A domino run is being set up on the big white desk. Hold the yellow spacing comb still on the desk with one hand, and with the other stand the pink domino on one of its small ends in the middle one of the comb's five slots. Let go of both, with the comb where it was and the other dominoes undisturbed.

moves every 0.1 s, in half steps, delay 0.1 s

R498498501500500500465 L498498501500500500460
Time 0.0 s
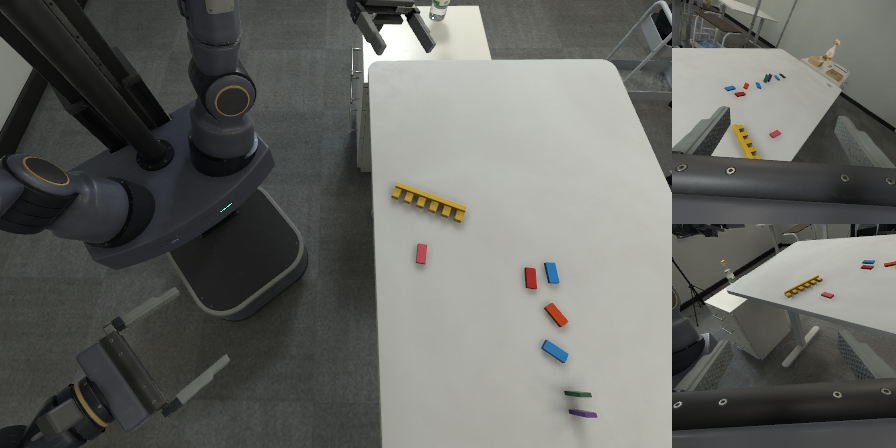C567 R454620261567531567565518426110e373554268 L533602375543517411419465454110e458542394

R504502511496500500500 L500504496502502499460
R517506528490498502500 L503512486502502499460
R533512548482498503500 L506522476504504499500
R545518562475498503500 L509530467506506498500
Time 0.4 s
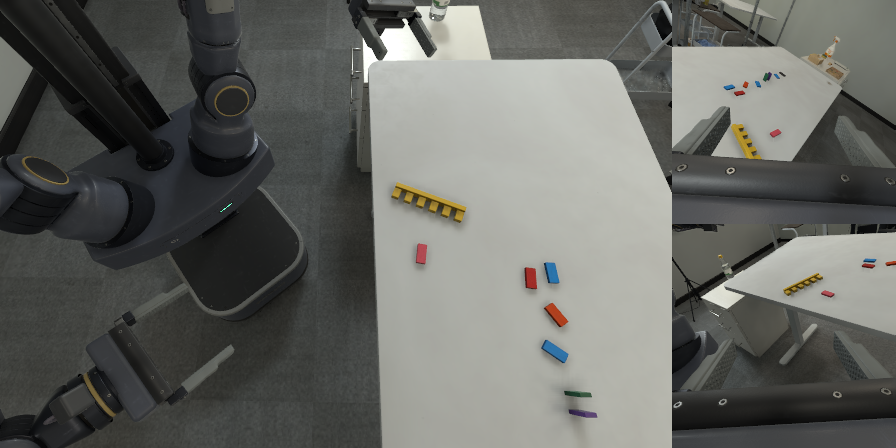C567 R457621265566535566566515426094e373554269 L534603373542518411418466454110e458542394

R552520572471498502500 L512536457509508497500
R559522578468500501500 L514540452509510497500
R560524580470502500500 L514540452509510495460
R560524580472502500500 L515540454509510495471
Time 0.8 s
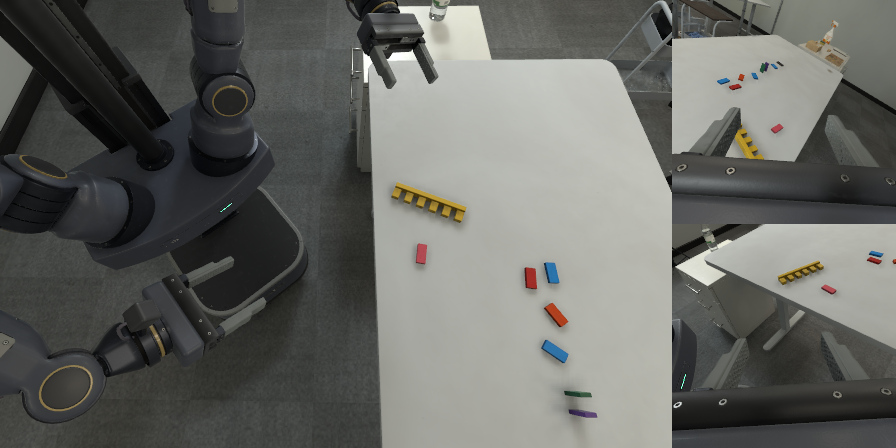C567 R469626280565549558566500425075e375550275 L537611364537522410414470458081e462543397

R560524580472504500500 L514542452509510497500
R560526580473504497500 L512542453511510496500
R562526580475506496500 L512542451511512494500
R562526580474508495500 L513542450511512494500
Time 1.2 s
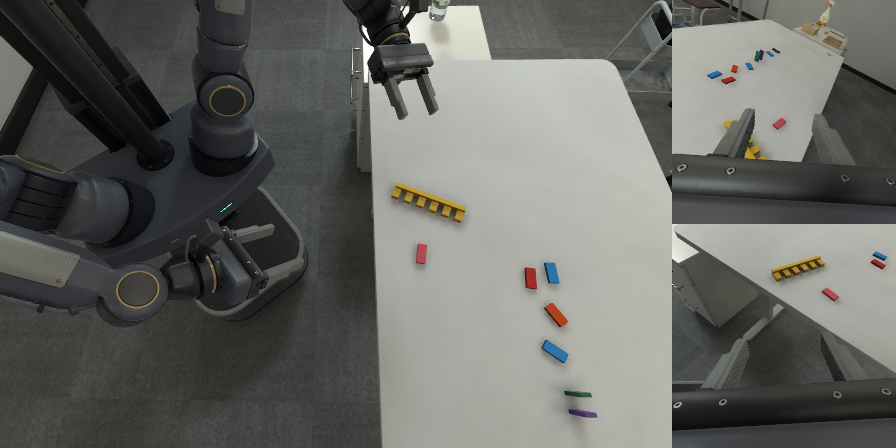C567 R482632297567558546565485425075e381548280 L541621354531528409410476462060e469546399

R563526579476510494500 L513544448509514497500
R563528577480512492500 L513544448511514496500
R554526565485512493500 L510538458509512495500
R538522550490510495500 L507528467507508495500
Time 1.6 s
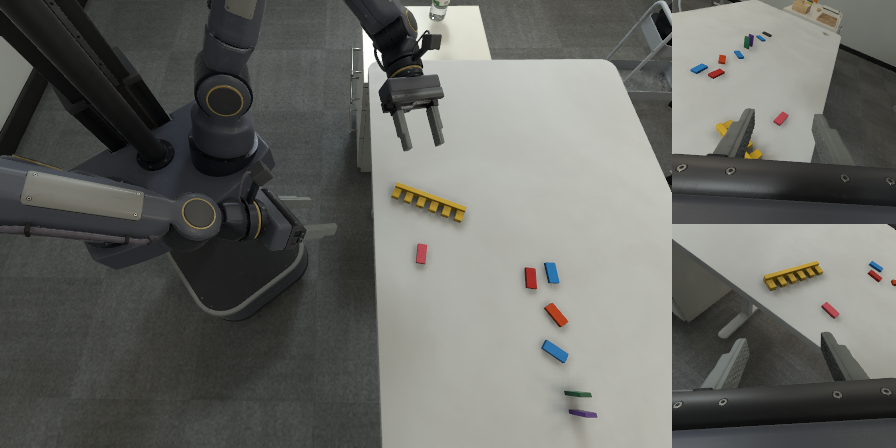C567 R496638313572562531558470424075e393550284 L544630343522534408406482470060e479550401

R529516538494510496500 L504522471505508496500
R529510532495510493500 L503520473507508495500
R542514544495514491500 L505530468507512495500
R555522561494520489500 L510538458509514495500
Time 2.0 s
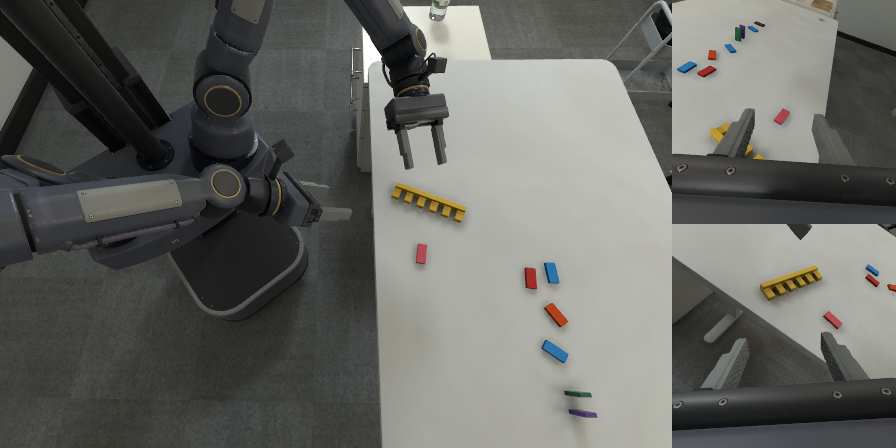C567 R503642321576560523552464422075e403563270 L546636336518537409404486476060e485553401

R563532571498528488500 L511548449511518496500
R560532565503534486500 L510548447512520493500
R552530553508534486500 L507542455512520493500
R545528547511534489500 L504536460511518494500
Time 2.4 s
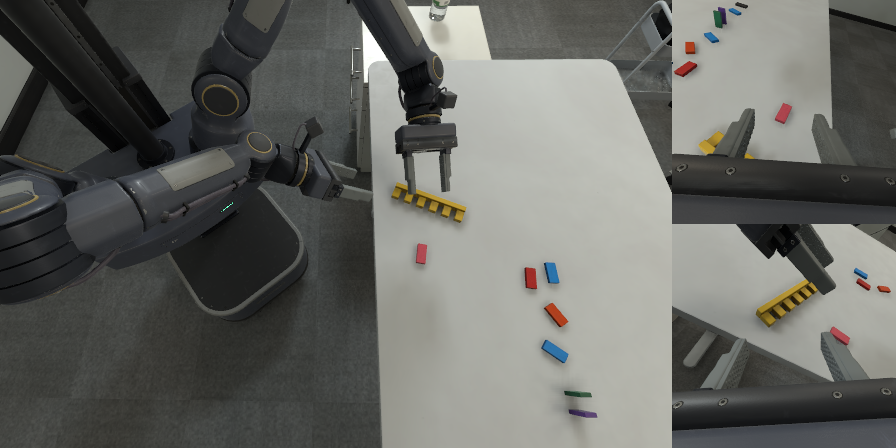C567 R516648335584554506531461413075e423577275 L548646326507544410401491488060e495560398

R539524535514534491500 L503532467509518495500
R534520528516534492500 L501528470508516493500
R527520522517534494500 L501524474507514495500
R521518518517532494500 L499520479507514495500
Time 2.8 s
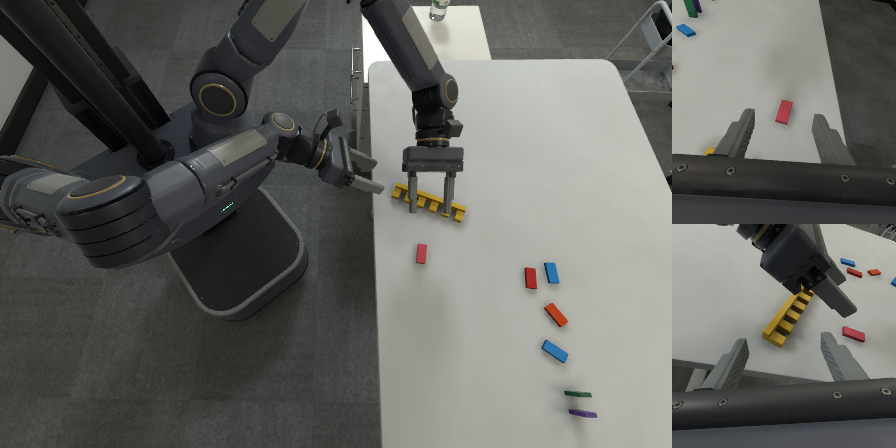C567 R525653342586549490507470405075e436588287 L549653319498549413400496500060e502565394

R518516513519532495500 L497518482507514495500
R516514509521532494500 L497518482505512496500
R512512504520530497500 L499516485505512496500e519520493
R510512503521530499500 L498514488505512496500e516518492
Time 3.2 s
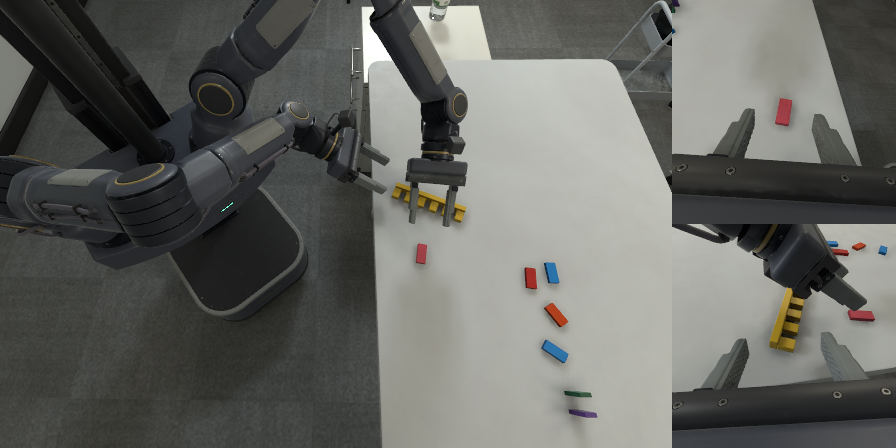C567 R529658345584549476480485403075e443597298 L550658314490553416401499511060e507570390

R510510503519526499500 L497510491503510497500
R507508502516522498500 L497508491504508499500
R504504499513518500500 L498504494502506499500
R502502499511514500500 L496502495501504497500
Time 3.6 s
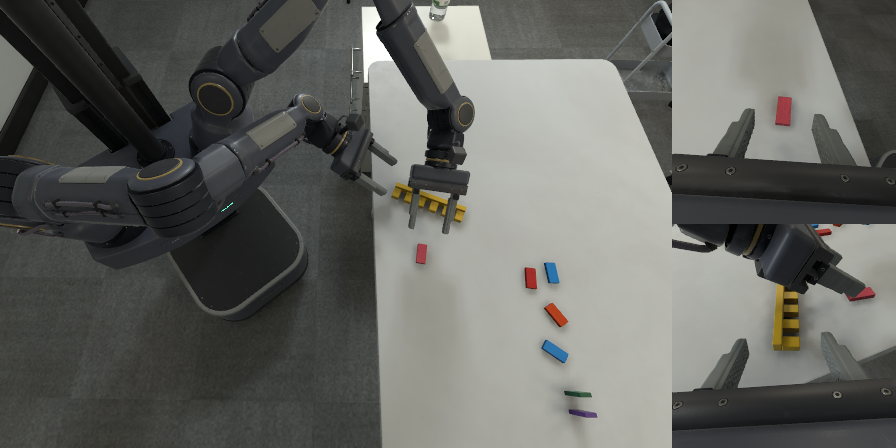C567 R531660345580552469465497406075e445600301 L550660313486555418401499517060e509572389

R500502500506508500500
L497498499500502500500
L498498501
hold
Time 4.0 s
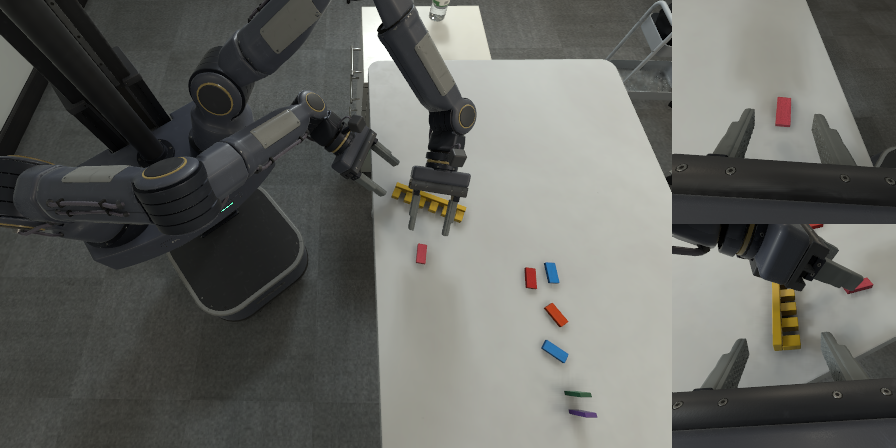C567 R532660345578553467460500408075e446601303 L550660312484556418402500519060e510572388

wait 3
R496496500 L496496500
hold
R496496500
hold
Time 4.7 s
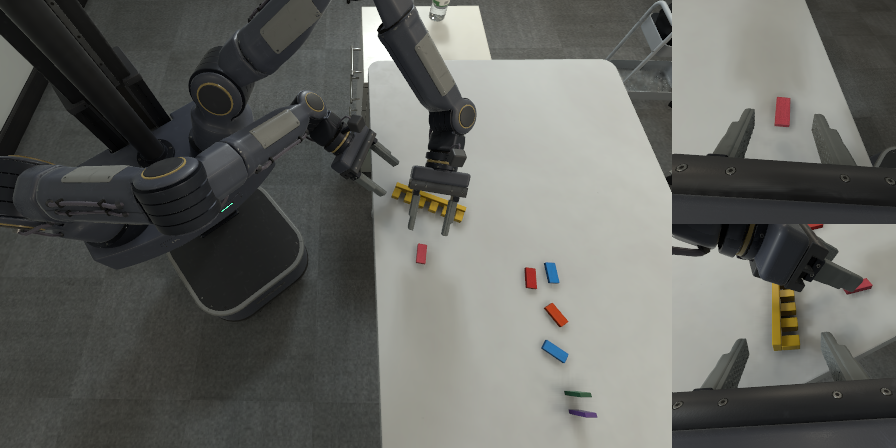C567 R532660345578553467461500408075e446601303 L549660312484556418402500519060e509572388

hold
R504504499500500500483 L496504495500500500483
R509512495 L494512489
R514520493 L494518483
R516522492 L495520481
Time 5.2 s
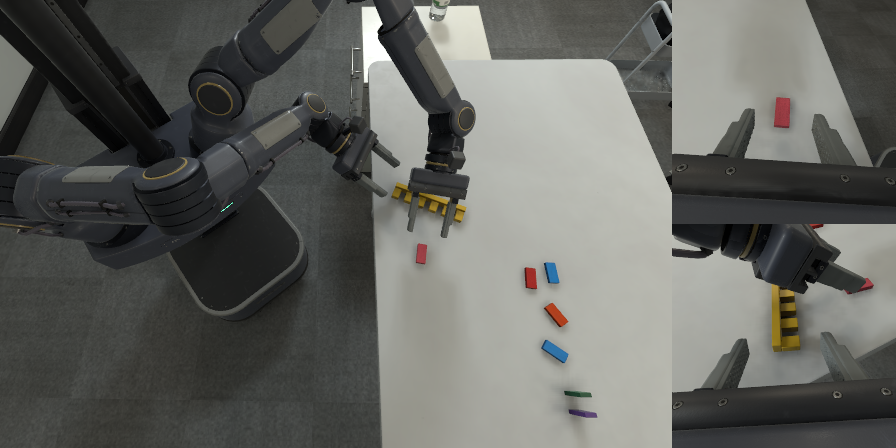C567 R533661344578553467461500408068e446602303 L549661311484556418402500519060e510573387

R514520493 L496520482
R512518493 L494518485
R511516494 L495516487501498497500
R509512495 L496512489
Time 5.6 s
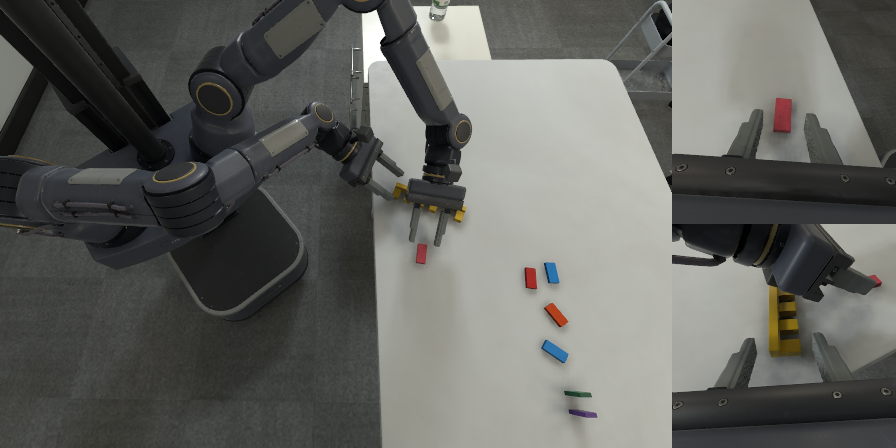C567 R536666342578553467461500408058e447606304 L548666308484556418402500519043e513576386

R505508496 L495510491500500500500
R504506499 L495506493
R502502499 L497502497
hold
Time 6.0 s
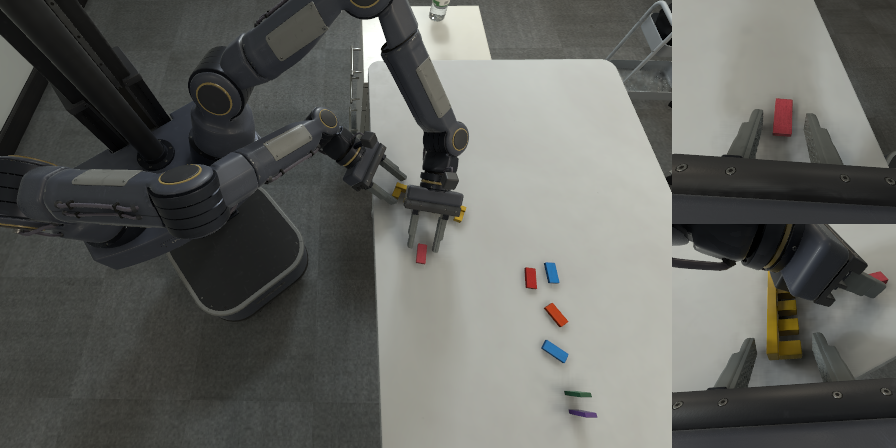C567 R538668342578553467461500408058e447608304 L548669306485556418402500518043e514578385

L498498501
R496498501500500500473 L498498501500500500473
hold
hold
R497498499
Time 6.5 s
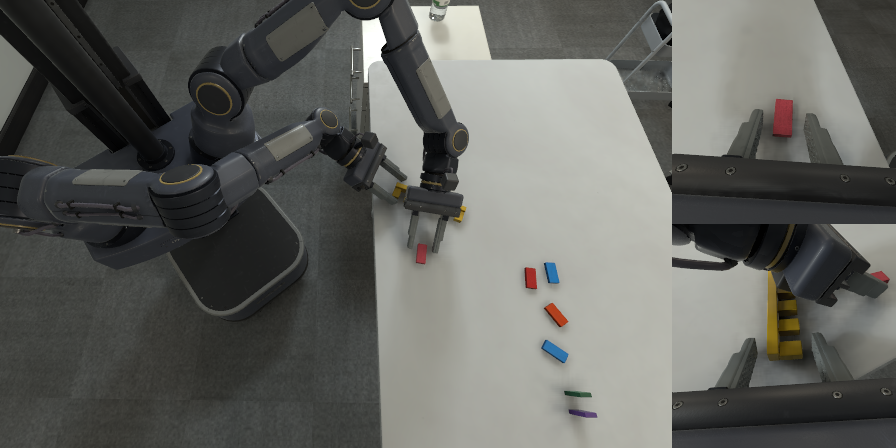C567 R538668342578553467461500408049e447608304 L548669305485556418402500518043e514578385

hold
hold
hold
hold
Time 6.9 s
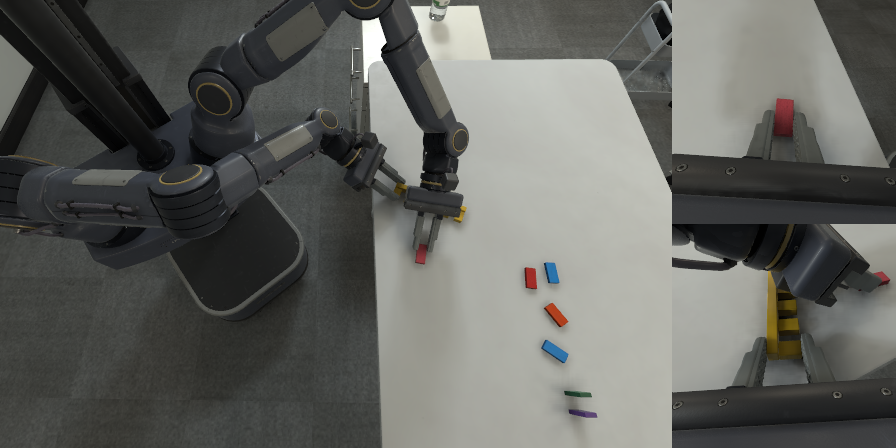C567 R538668341578553467461500408035e447608304 L548669306485556418402500518019e514578385

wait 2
R498500501 L498490501504498505500
L498482501511496511500
L499474503517494517500
L500470504521494522500
L499468509524492525500
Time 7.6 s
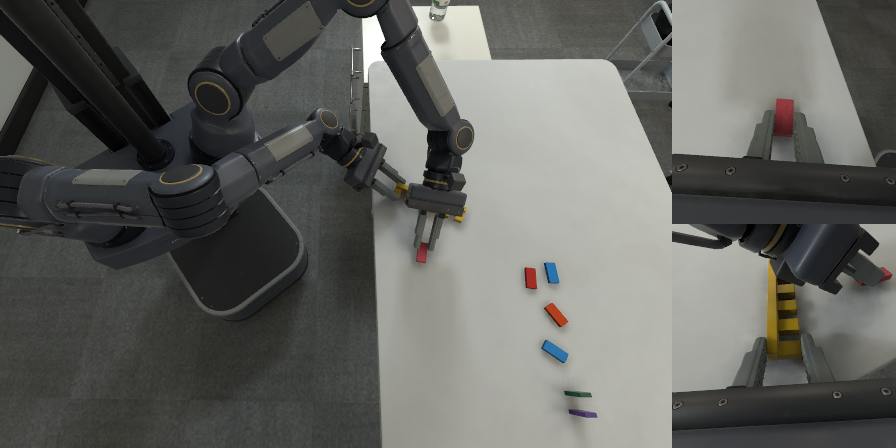C567 R538668341578553466461500408035e447608304 L548666306483560422402491515019e512575382

L500468511527492526500
L501472515527490526500
L502472516529488526500
L503474518528488524500
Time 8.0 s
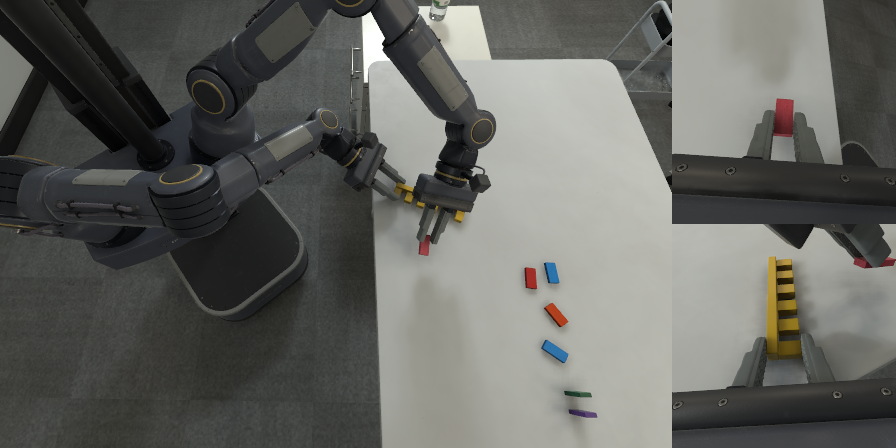C567 R538668341578553466461500408035e447608304 L548660308475569433405471506019e508570376

L503476520528488524500
L502478523530486523500
L503480525531486520500
L503482525530486519500
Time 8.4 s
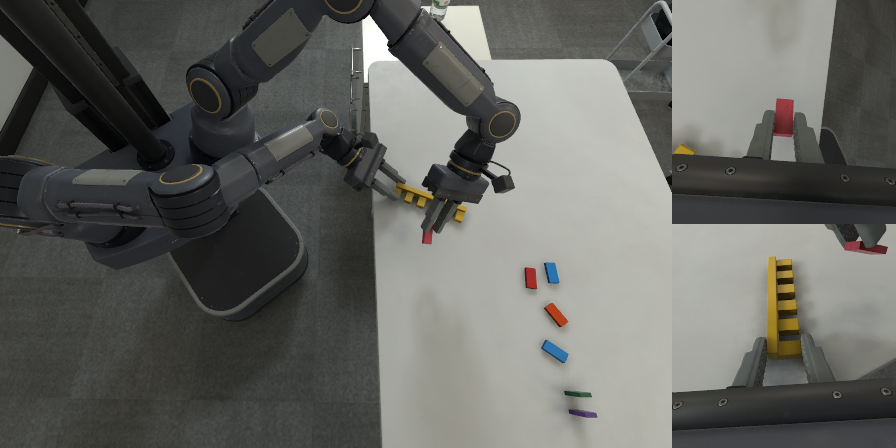C567 R538668341578553466461500408035e447608304 L550655312468577446411455489019e507569371

L505486526530486519500
L505488526532486518500
L503490526532486516500
L503490526533484515500
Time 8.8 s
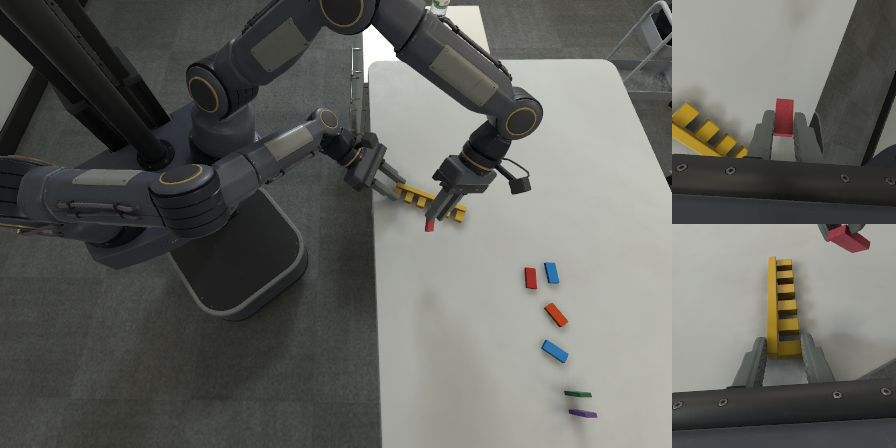C567 R538668341578553466461500408035e447608304 L551652318461584462421448466019e507570365

L503492526533484513500
L503494526532484512500
L503498525532484512500
L505500524534484511500
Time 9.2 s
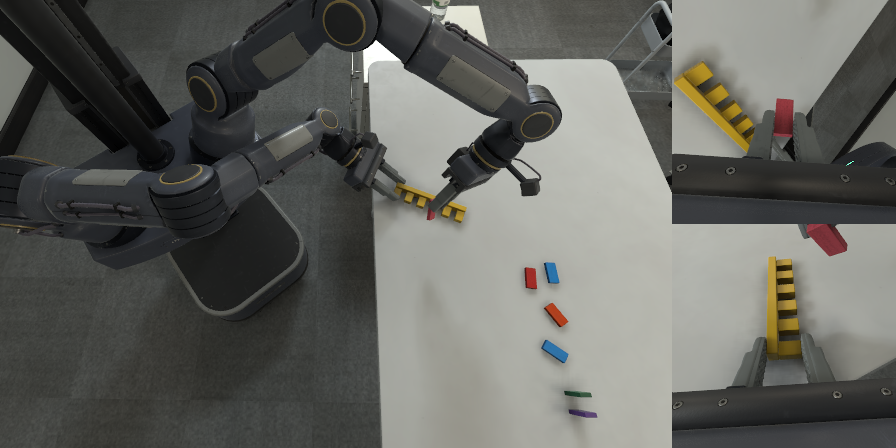C567 R538668341578553466461500408035e447608304 L553651324456587477432451446019e508574360

L504502522535484508500
L502502523534484506500
L501504521534484506500
L503508518536484506500
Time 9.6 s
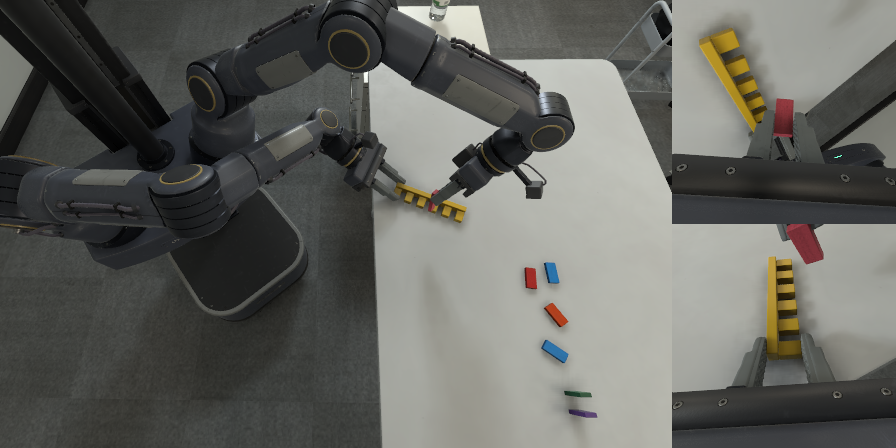C567 R538668342578553466461500408035e447608304 L554651328453588492441461429019e509577356

L501510515536484504500
L500512513534484500500
L500512511534484500500
L499512509530486500500
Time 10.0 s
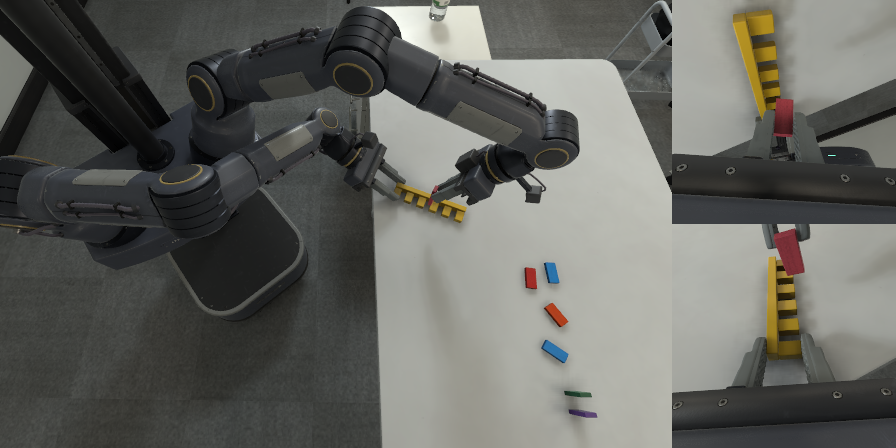C567 R538668342578553466461500408035e447608304 L555654332450586510453483414019e511585348

L498512505525490499500e504534471
L497510503519492499500e498532467
L496506501515494499500e498528467
hold
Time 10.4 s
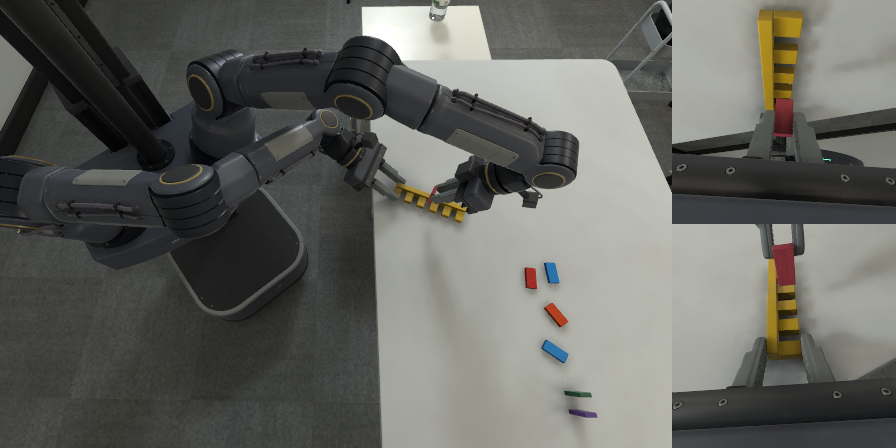C567 R538668342578553466461500408035e447608304 L555656333449583520459497409019e511590344

hold
L498498501
hold
hold
hold
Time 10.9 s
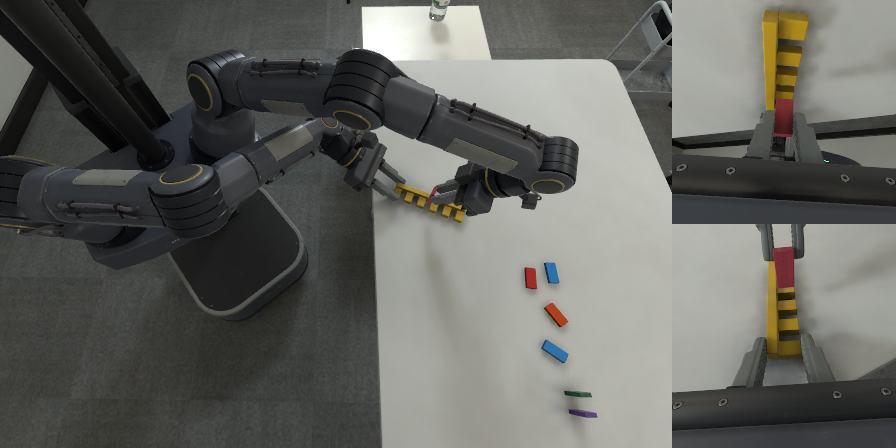C567 R538668342578553466461500408035e447608304 L555657333449583522460500408019e511591341

L498504501
L497510499
L497516499
L496518501
L496518501
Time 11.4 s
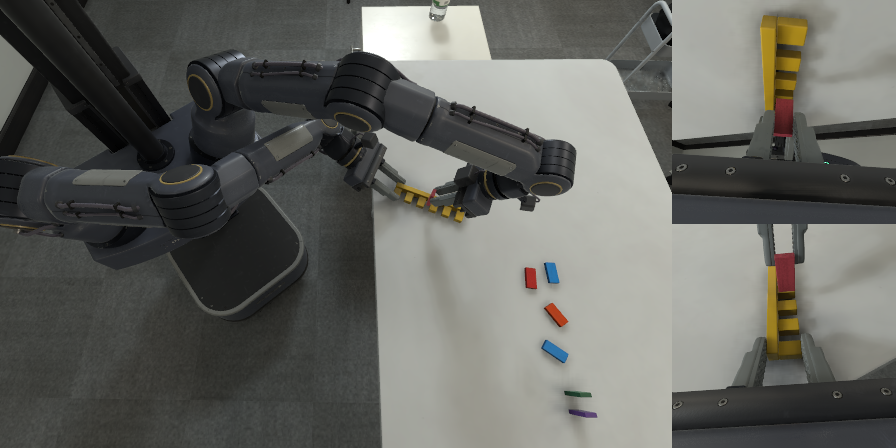C567 R538668342578553466461500408035e447608304 L555659332449583522460500408019e511593341

L498514501
L497512499
L498508501
L498506501
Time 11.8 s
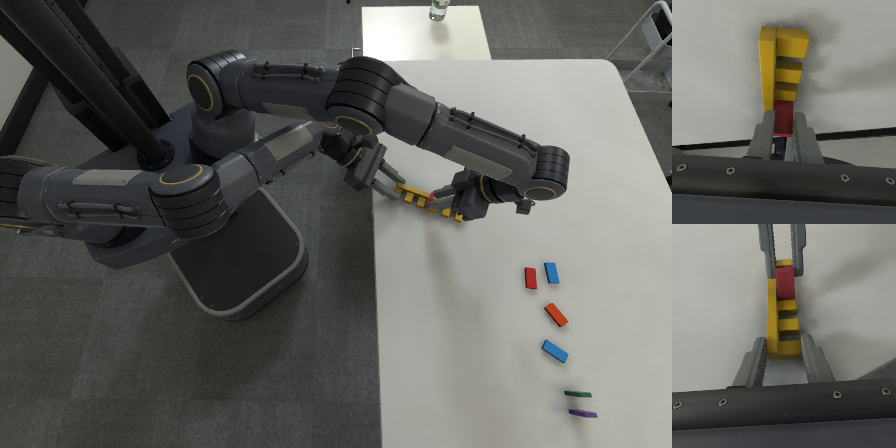C567 R538668342578553466461500408035e447608304 L555663333449583522460500408019e512594341

L498504501
hold
hold
hold
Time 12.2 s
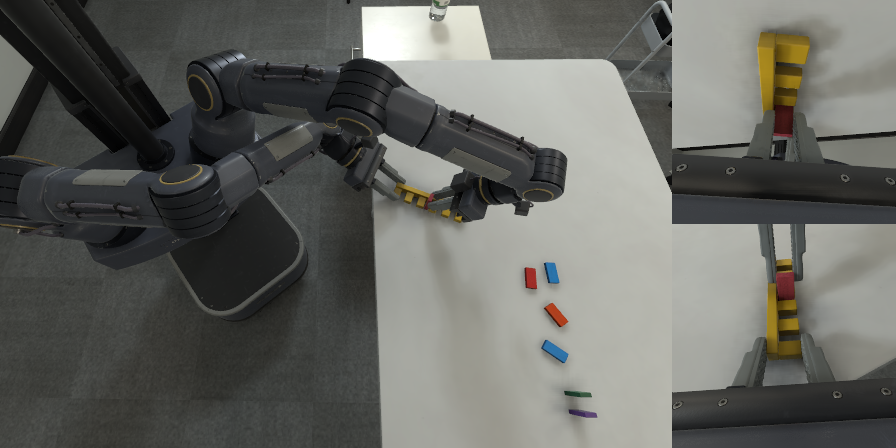C567 R538668342578553466461500408035e447608304 L555664333449583522460500408019e512595341

L496498500500500500536
hold
L498498501
hold
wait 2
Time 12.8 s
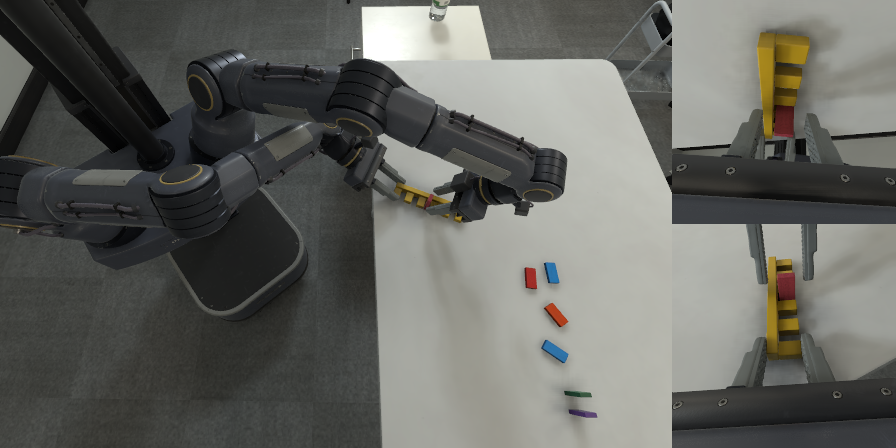C567 R538668342578553466461500408035e447608304 L555664333449583522460500408050e512595341

hold
hold
R498500501500500500535 L496496500499500498500
L496492500498500494500
L498486501497500491500
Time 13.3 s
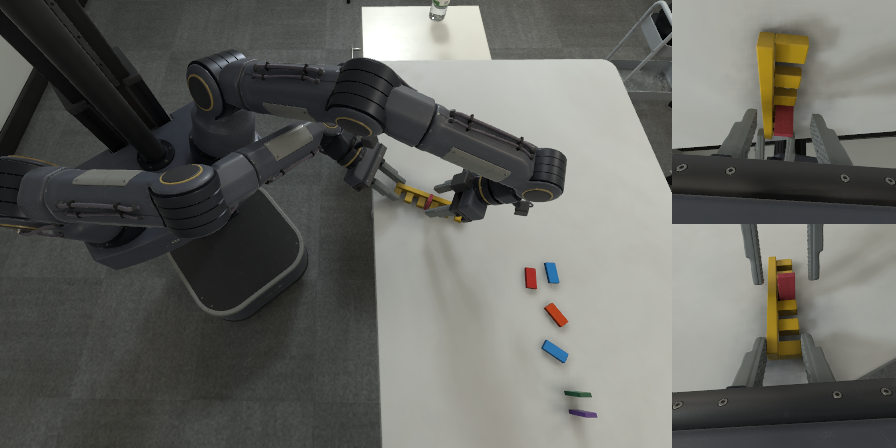C567 R538668342578553466461499408035e447608304 L555664332450584522460500408055e511593341

L499480503494500485500
L498476501491500482500
L497468499489500476500
L498464501488500473500
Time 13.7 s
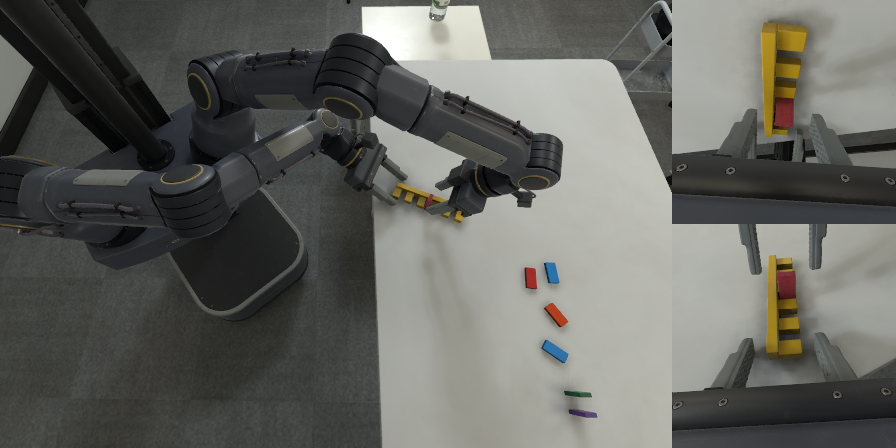C567 R538669342578554466461499408070e448608304 L555659333461591517460500408055e505581342

L496462501486500469500
R497494499 L496462500486500467500e440426512
R497486499 L497462499487500464500e436434507
R496476500 L497466499488500468500e441446503
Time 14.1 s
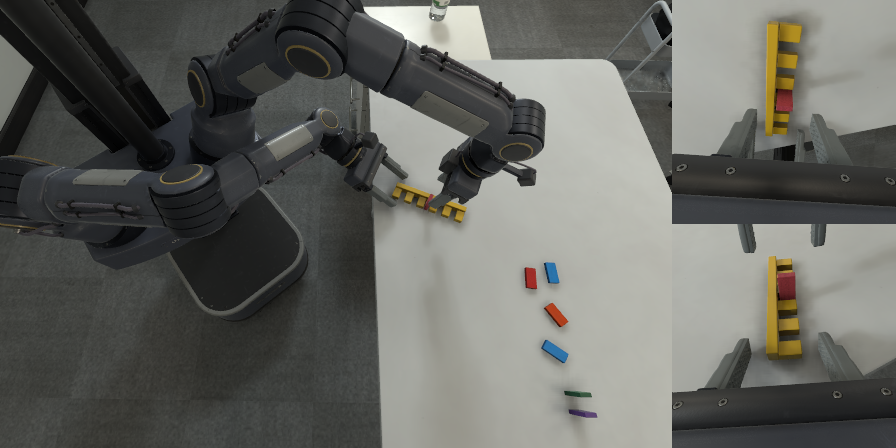C567 R538668342578553466461499408070e448608304 L555653333480598508460500408055e497569344

R496466501 L498472501488500474500e449460502
R498456501 L498478501490500480500e461474498
R498448501 L498482501494500485500e471484498
R498442501 L496488501497500491500e482490498
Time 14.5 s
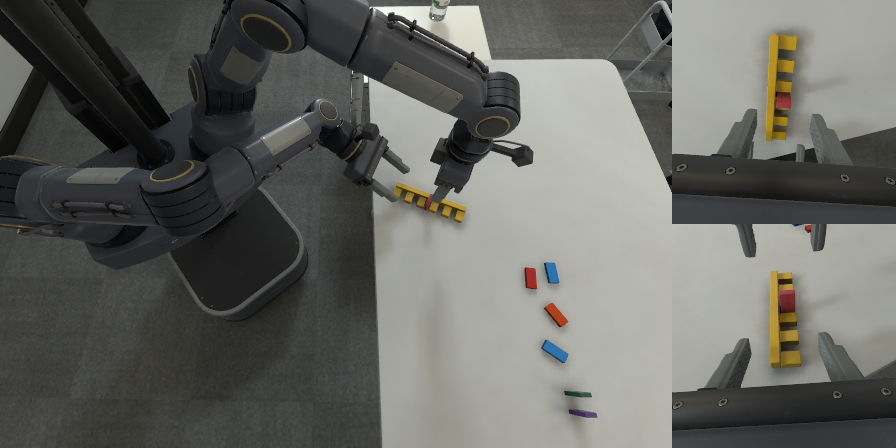C567 R538661342578553466461500408070e447604304 L555648332498600501460500408055e485559345

R498444501 L496494501
R497454499
R498464501
R498476501
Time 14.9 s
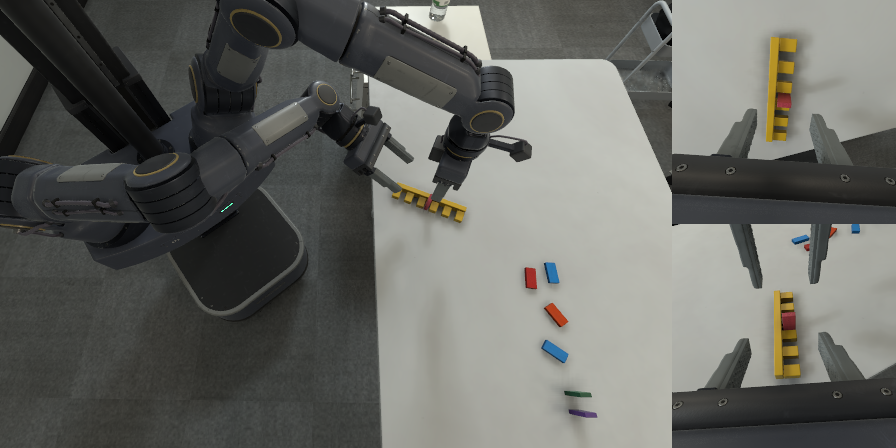C567 R538651342578554467461499408070e445599303 L555647333501600500460500408055e483558345

hold
hold
hold
hold
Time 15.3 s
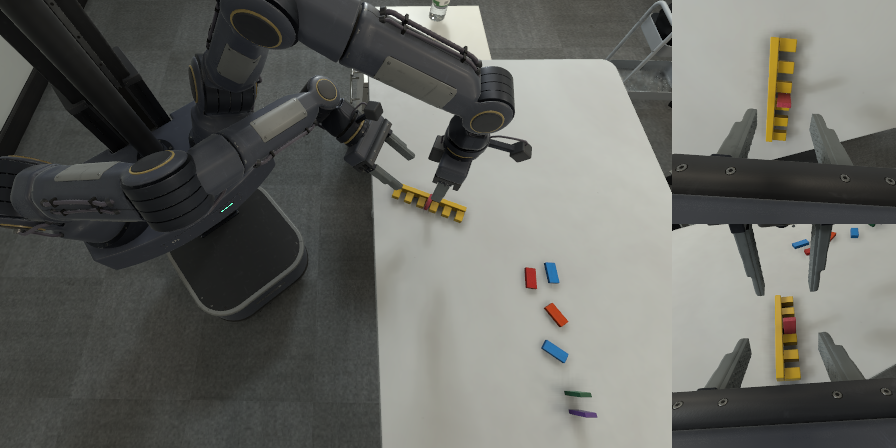C567 R538649342578553466461500408070e445597303 L555647333500600500460500408055e483558345

hold
hold
hold
hold
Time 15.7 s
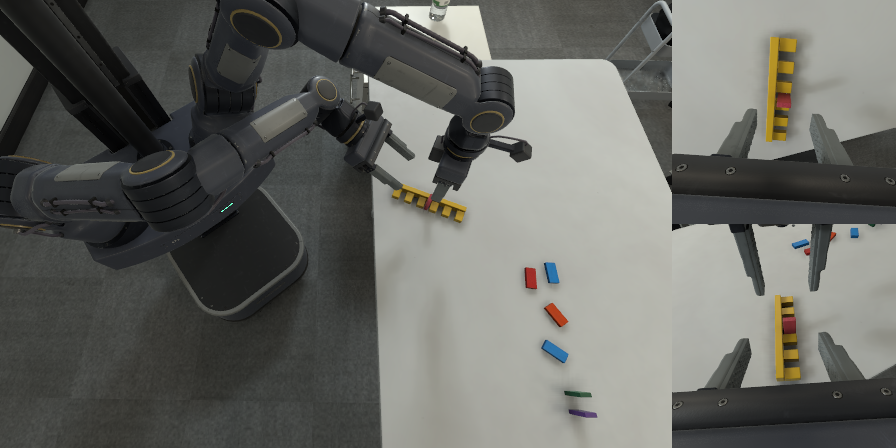C567 R538649342578553466461500408070e445597303 L555647333500600500460500408055e483558345

hold
hold
hold
hold
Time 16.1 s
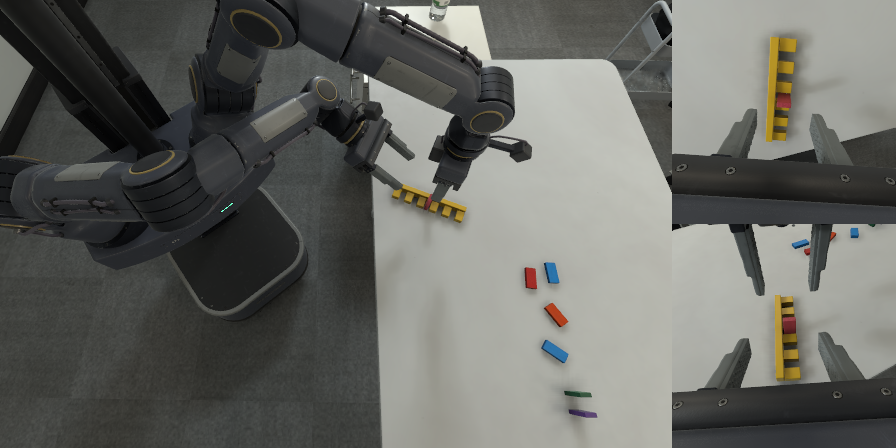C567 R538649342578553466461500408070e445597303 L555647333500600500460500408055e483558345

done
